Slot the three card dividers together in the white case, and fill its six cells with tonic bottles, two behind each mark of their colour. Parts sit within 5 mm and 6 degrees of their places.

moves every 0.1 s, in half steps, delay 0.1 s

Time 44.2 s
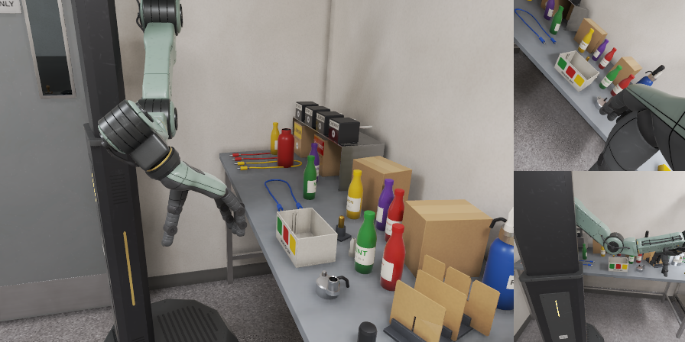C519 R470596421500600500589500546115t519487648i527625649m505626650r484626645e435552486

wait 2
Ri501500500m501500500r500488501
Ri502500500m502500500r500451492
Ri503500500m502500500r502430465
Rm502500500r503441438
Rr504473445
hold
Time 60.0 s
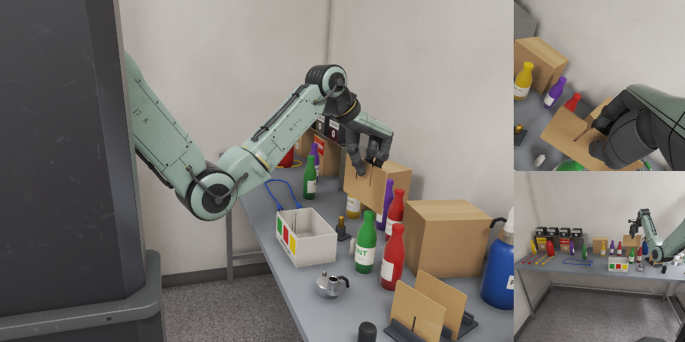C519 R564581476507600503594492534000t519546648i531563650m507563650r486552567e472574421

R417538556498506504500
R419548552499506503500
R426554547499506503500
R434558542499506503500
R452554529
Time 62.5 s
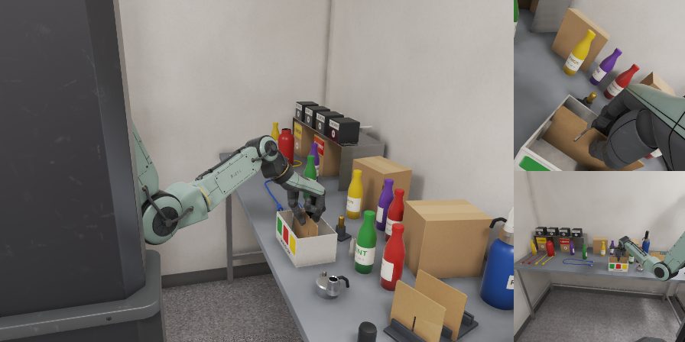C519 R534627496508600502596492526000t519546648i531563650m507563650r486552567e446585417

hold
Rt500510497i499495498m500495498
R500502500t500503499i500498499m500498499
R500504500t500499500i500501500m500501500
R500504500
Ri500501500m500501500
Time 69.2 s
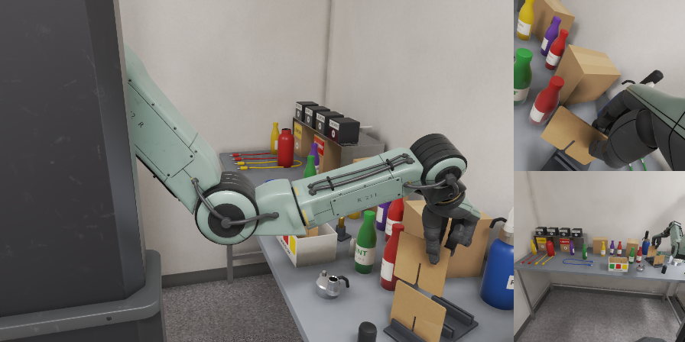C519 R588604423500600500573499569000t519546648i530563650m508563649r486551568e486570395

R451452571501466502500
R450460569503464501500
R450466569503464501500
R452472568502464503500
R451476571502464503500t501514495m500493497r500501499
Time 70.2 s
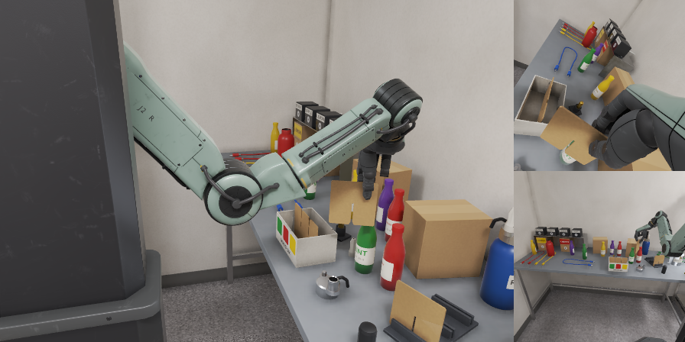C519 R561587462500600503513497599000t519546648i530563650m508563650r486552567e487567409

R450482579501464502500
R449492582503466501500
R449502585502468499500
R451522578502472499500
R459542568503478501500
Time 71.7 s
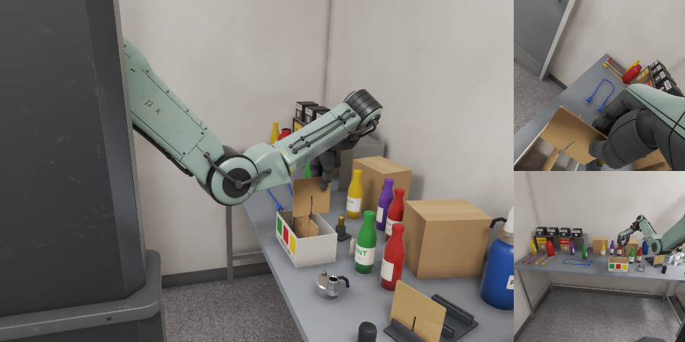C519 R543598491498600505474495597000t519546648i530563650m508563650r486552567e483566422

R500530500
R500536500
R500544500
R500554500
R498558501
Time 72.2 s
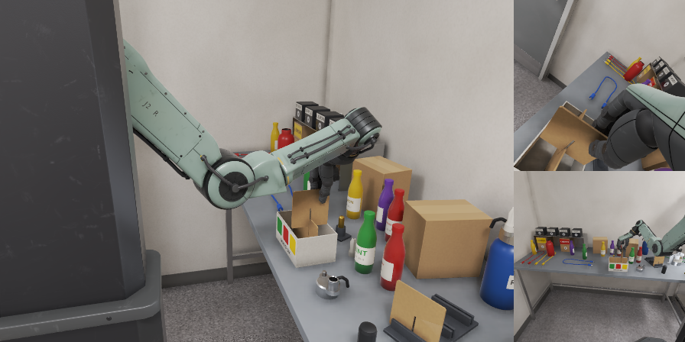C519 R543608491497600506475494597000t519546648i530563650m508563650r486552567e482567421

R498560501
R500558500
R499550498
R499540498
R500528500
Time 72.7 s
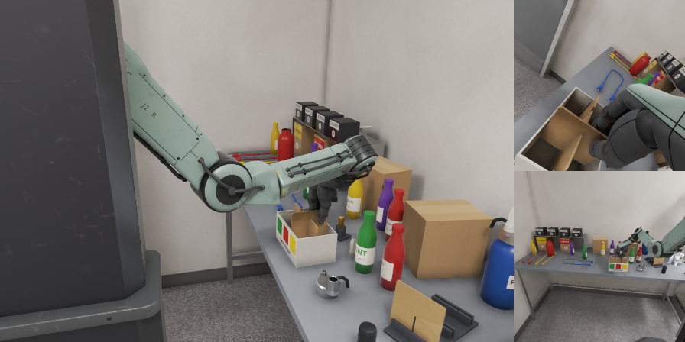C519 R542623491497600506475494597000t519546648i530563650m508563650r486552567e481569421

R500518500
R500508500
hold
hold
R500504500t500512496i499494498m499494497
R500506500t500505498i500498499m500497499
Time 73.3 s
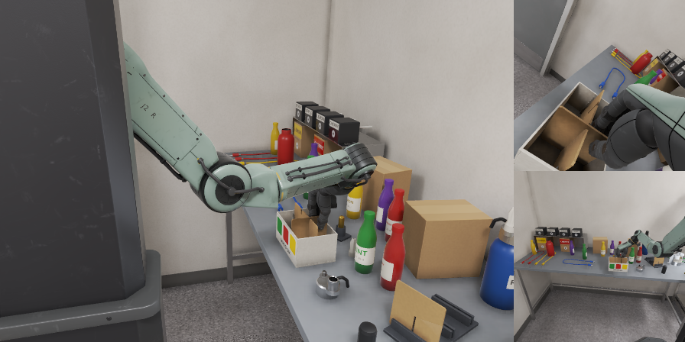C519 R543627491497600506475494597000t519546648i530563650m508563650r486552567e481569421

R500504500t500499500i499500500m501500500
Ri500501500m500501500
Ri500501500
Rt500499500i500501500m499501500
Rt500498500i500503500m500503500
Rt500494500i500508500m500508500r500499502
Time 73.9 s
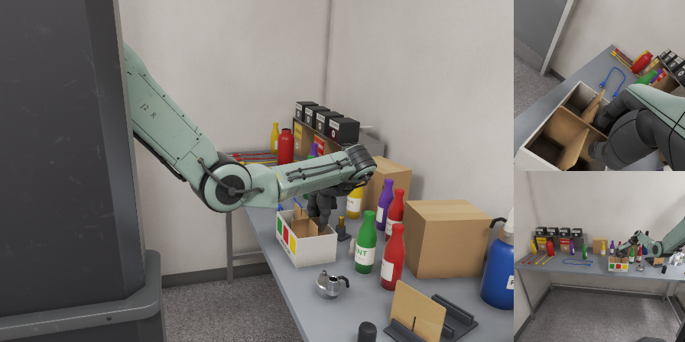C519 R543628491497600506475494597002t519543649i530565650m508565650r486552567e481569421

R498498501t500491500i500511500m500511500r500497507
R500480500i500509500m500509500r500497508
R499456498t501497500r500498508
R501444494500504500500r500500506
R506442487498506501500
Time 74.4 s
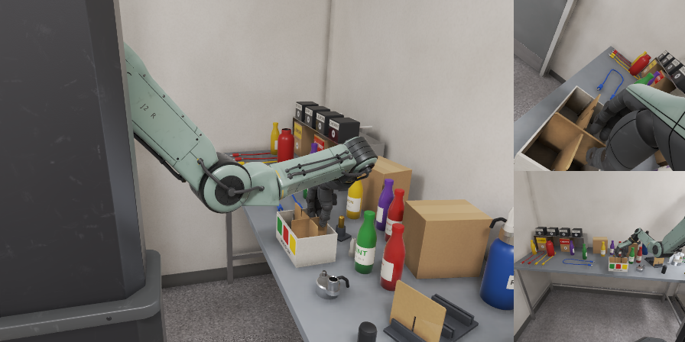C519 R543620491498600506476494597022t519535649i531576650m508577650r486548577e480569420

R514442464498512501500r500500502
R525444437498522501500
R531458417498528501500
R534474407498532501500
R535490409498534501500
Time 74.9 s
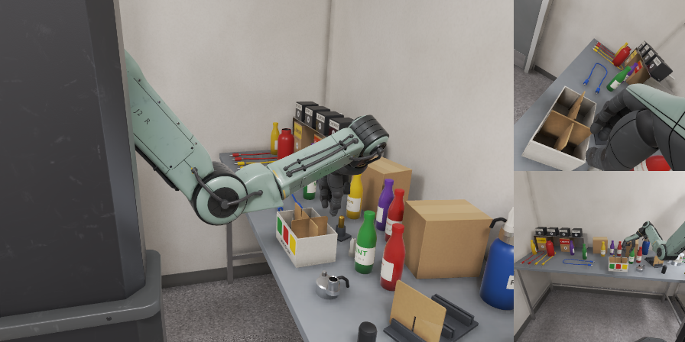C519 R550607473498600505497495600022t520535649i531576650m508577650r486548579e478573411

R534502415497536499500
R534506417497536499500
R533510420496536501500
R534510422497536499500
R534510422497536499500
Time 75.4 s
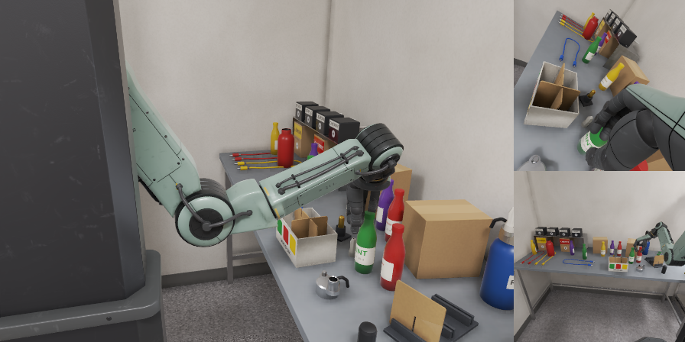C519 R558608452500600504529496596022t520535649i531576650m508577650r486548579e475576403

R534508425498536501500
R535508426498536501500
R535510423496536501500
R538510420496536501500
R541510417497534499500
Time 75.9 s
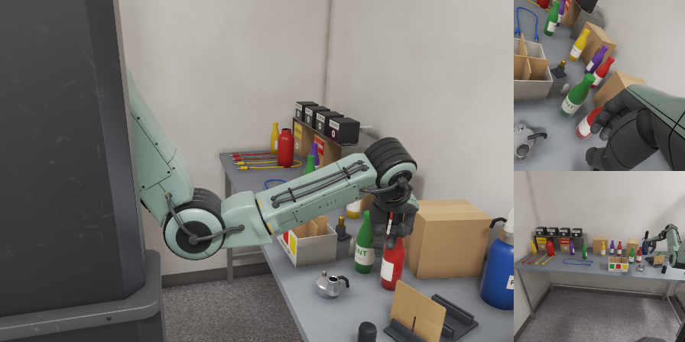C519 R568611430499600502560498580022t520535649i531576650m508577650r486548579e472578396

R543512413497534499500
R544512411497534499500
R541512410497530499500
R535510423497522499500
R527508443497514499500
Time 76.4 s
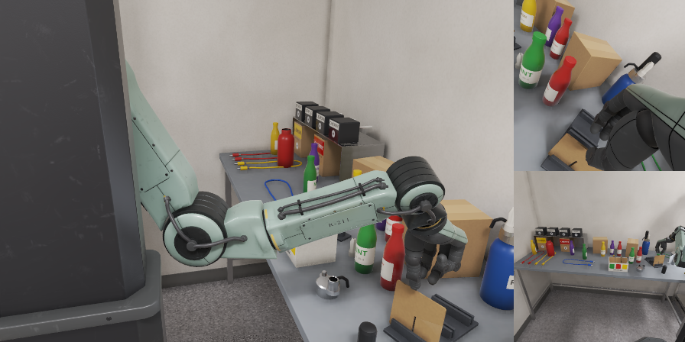C519 R581614404499600501583500556022t520535649i531576650m508577650r486548579e476577388

R515502468
R503500491499502498500
R500500500
hold
R500502500i500499500m500499500
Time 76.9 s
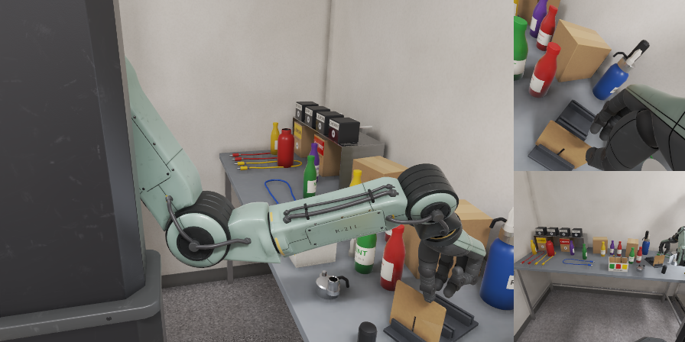C519 R583615400500600501584500554022t520535649i531576650m508577650r486548579e477576387

R498514501t500504500i500495500m500495500
R496530501
R496542501t500504500i500495500m500495500
R499544498t500504500i500495500m500495500
R499536498t500504500i500495500m500495500
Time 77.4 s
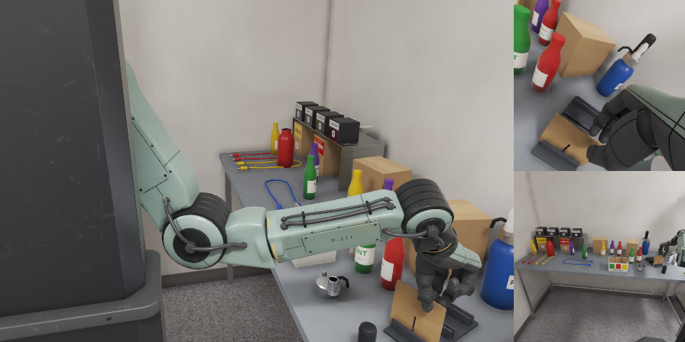C519 R582623400500600501584500554011t520540649i531570650m508570650r486548579e475577387

R499524498t500504500i500494500m500495500
R499512498t500504500i500494500m500495500
R498504501t500504500i500495500m500495500
Rt500504500
Rt500504499i499497499m500498499
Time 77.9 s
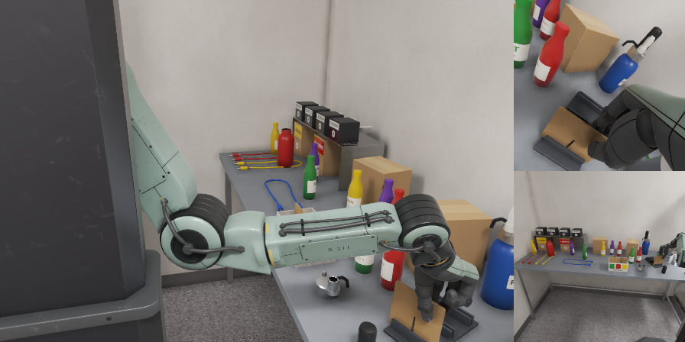C519 R582626400500600501584500554000t520544649i531563651m508564650r486548579e474577387

Rt501510496i499495497m500496497r500500497
Rt501515494i498493497m499494496
Ri498493497r500500496
Rt501515495i498492497m499493497r500500497
Rr500500497
Rr500501497
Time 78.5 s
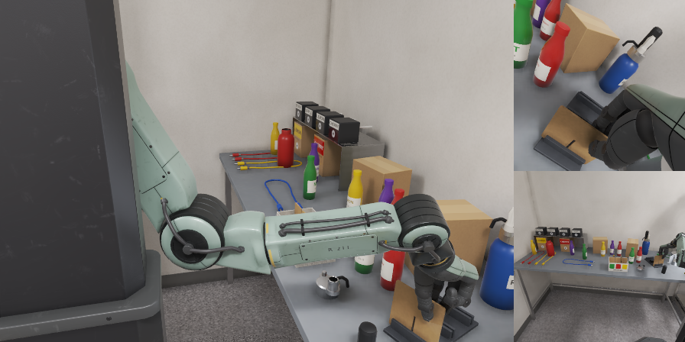C519 R582627400500600501584500554000t520546648i531563650m508563650r486548574e474577387

R500498500
R500478500r500501497
R500454500
R496446505500498500500r500501497
R491450516500496500500
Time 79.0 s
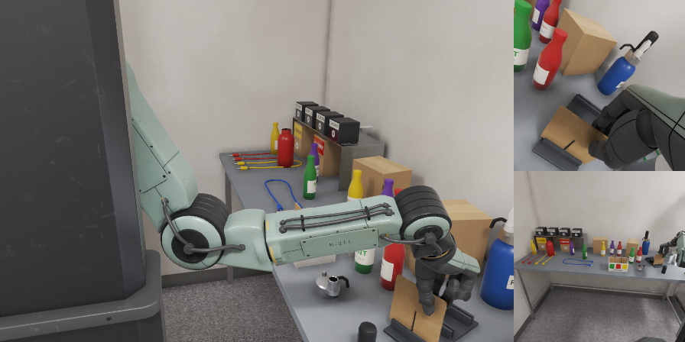C519 R582620400500600501584500554000t520546648i531563650m508563650r486550570e475577387

R484446537500490500500
R476438562500482500500r500501498
R470438578500476500500
R466442585501472502500
R462450588501468502500
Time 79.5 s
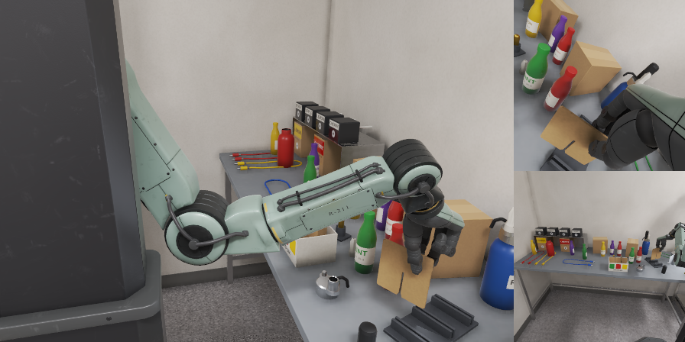C519 R577606412501600500577499564000t520546648i531563650m508563650r486551567e475577391

R462458590503466501500
R461466596503464501500
R460474599501462502500
R461478596501462502500
R462480595503462501500
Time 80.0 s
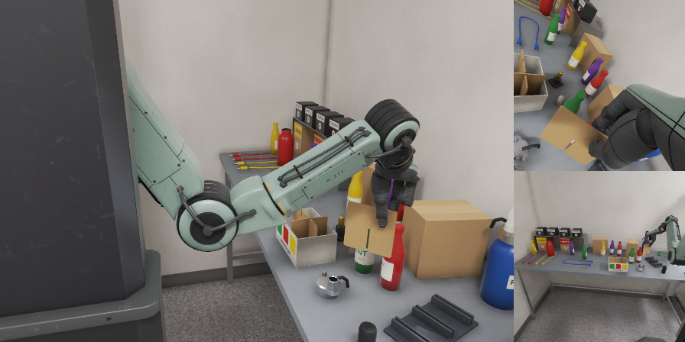C519 R566595438501600501552499586000t520546648i531563650m508563650r486551567e478575399

R461480593503462501500
R461478593503462501500
R462476595503464501500
R459476597503464501500
R459478597503464501500
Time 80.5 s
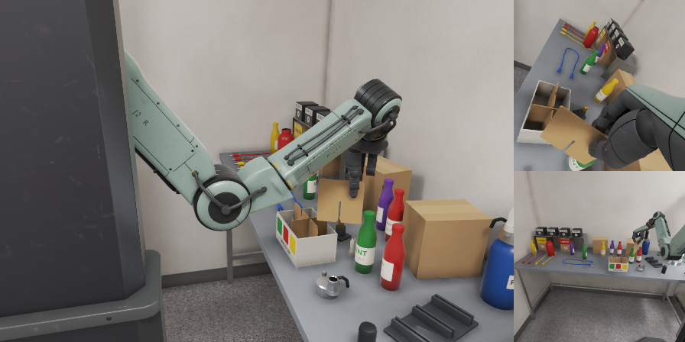C519 R555589464500600502518498598000t520546648i531563650m508563650r486551567e482571410

R459482597503466501500
R460490599503468501500
R459500597503472501500
R462522590503476501500
R467542580503478501500
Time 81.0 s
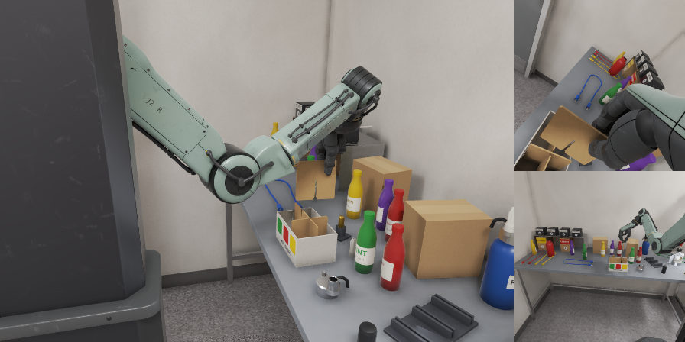C519 R543586495499600504484496599000t520546648i531563650m508563650r486551567e484564426

R478550553502484499500
R489546524
R498530504
R499510498503500501500
hold
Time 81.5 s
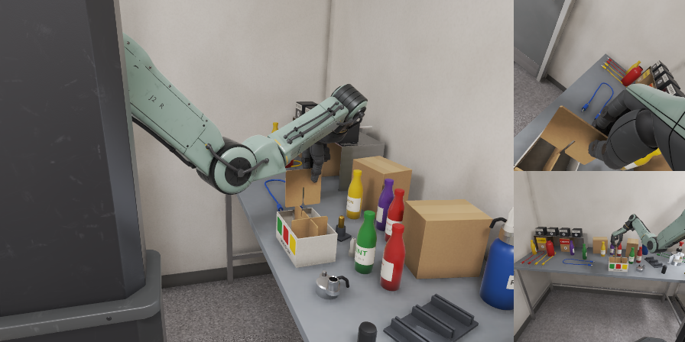C519 R539596505499600504474496597000t520546648i531563650m508563650r486551567e483563429

hold
R501508502
R502518503503502501500
R501526502
R500530500501500502500
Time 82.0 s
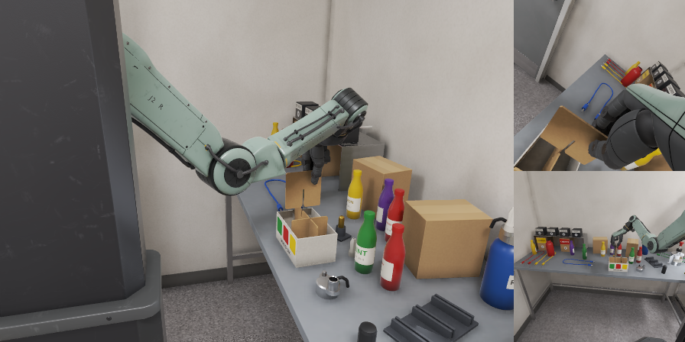C519 R539598505498600505475494597000t520546648i531563650m508563650r486551567e482564429

R499538498
R500548500
R500556500
R500558500
R500558500
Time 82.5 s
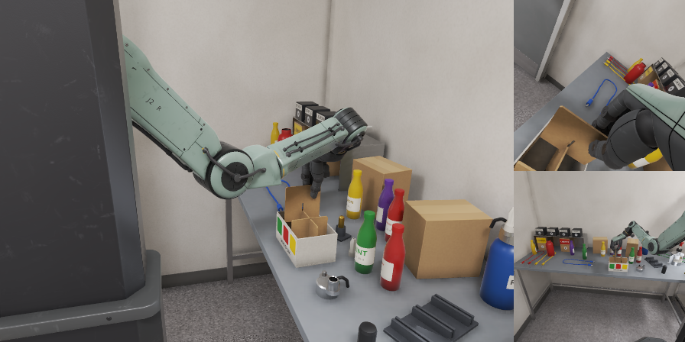C519 R539611505497600506475494596000t520546648i531563650m508563650r486551567e481565428

R500556500
R500548500
R500538500
R500526500t503514495
R499514498
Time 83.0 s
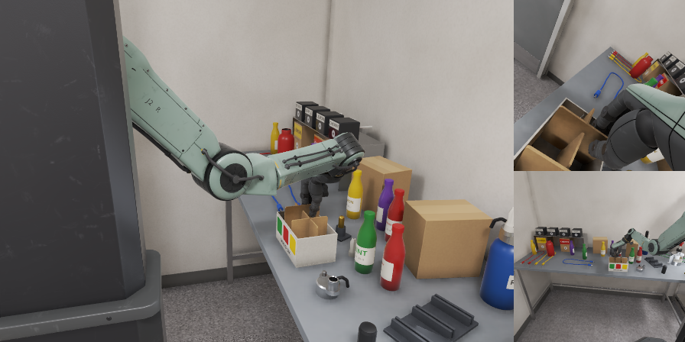C519 R539625505497600506475494597000t520546648i531563650m508563650r486551567e481566428

R500506500
hold
hold
hold
R497502499t501507498i499496499m500497499
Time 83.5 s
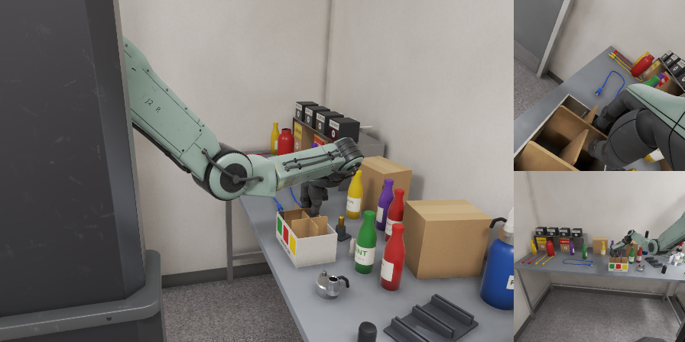C519 R539627505498600506475494597000t520546648i531563650m508563650r486551567e481566428

R497504499t499500500i500499500m500499500
R500504500t500499500i500501500m500501500
hold
Rt500500499i500501500m500501500
Rt500499500i500502500m500502500
Rt500495500i500506500m500506500r500500501
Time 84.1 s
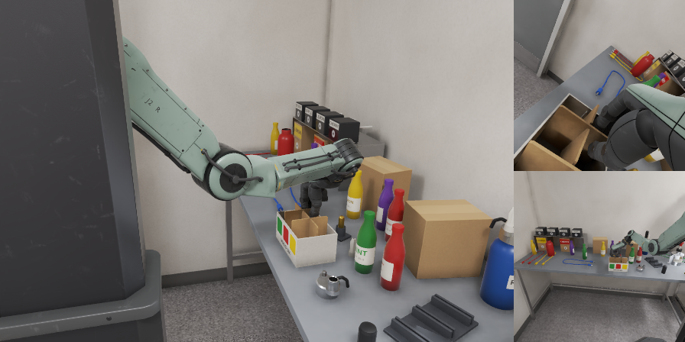C519 R539628505498600506475494597002t520544648i531564650m508565650r486551567e481566428

Rt500491500i500512500m500510500r500498506
Rt500491500m500510500r500497508
Rt500495501r500497508
Rt500499501r500499506
R500490500i500502500m500502500r500500504
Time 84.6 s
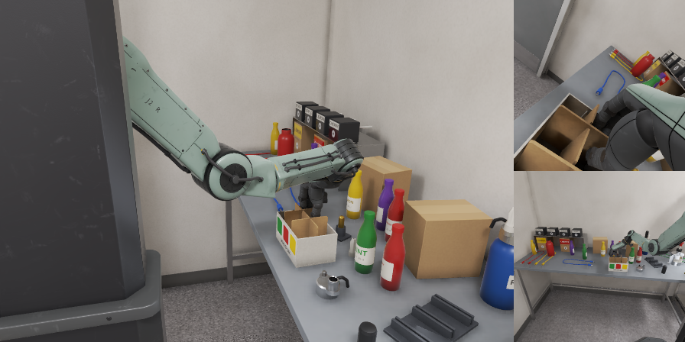C519 R539628505498600506475494597022t520534648i531576650m508576650r486548575e481566428

R500468500t500497500i500505500m500505500
R501450497t500493500i500508500m500508500r500500502
R503452493500504500500
R509460489500512500500
R520466477500522500500
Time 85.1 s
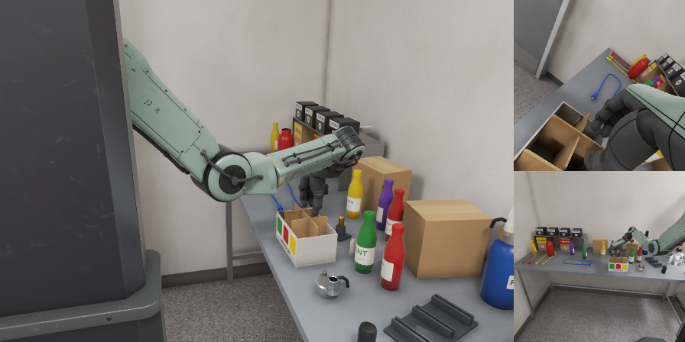C519 R539619505498600506476494597035t520529649i531584650m508584650r486548580e480567427

R529470468500530500500
R531474467500534500500
R527478468498536501500
R526478471500536500500
R525482473500536500500
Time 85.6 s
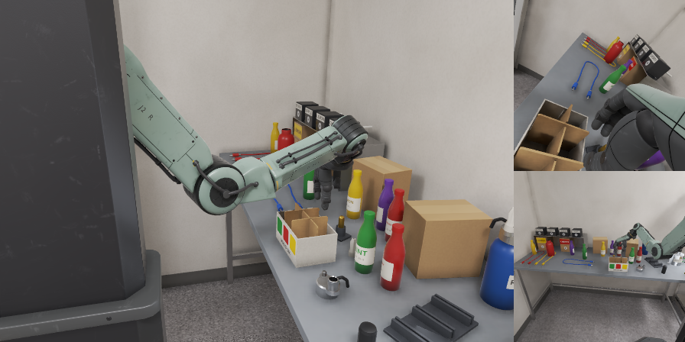C519 R547611497500600506504494600038t520528649i531585650m508585650r486548580e477571421

R525482473500536500500
R523484473499536498500
R523484473497536499500
R522484476498536501500
R524484474500536500500
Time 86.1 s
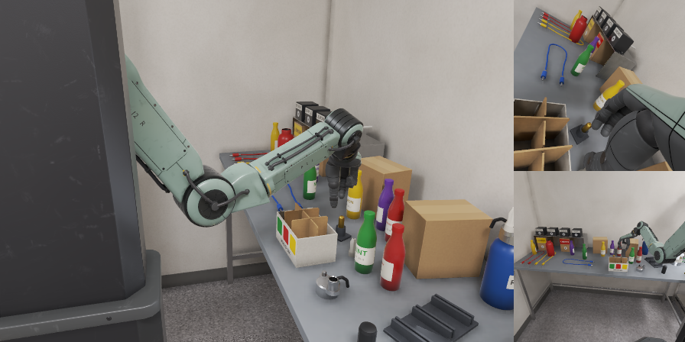C519 R553606489502600506539494592038t520528649i531585650m508585650r486548580e473575417

R523486473499536498500
R524488472499536498500
R526490471499534498500
R527492468498534501500
R529494464498536501500
